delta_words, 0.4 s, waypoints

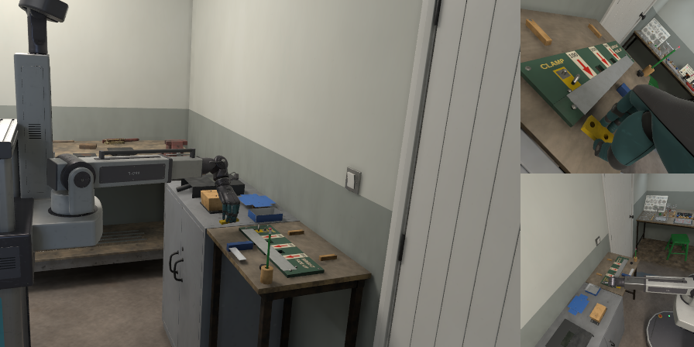R -72 681 1922, -1 100 0, 55 0 -83, 19, tips 15 30 122, 21 64 123, 4 64 123, -12 61 119, -28 59 108. Base. Camera 739, 2 24 97, 100 -7 0

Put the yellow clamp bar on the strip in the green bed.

R right 75 up 11 near 5 tipnear 2 cw 4 tipleft 2 close 15t501515495i500490498m500496499r500499500l500500500 B500500500
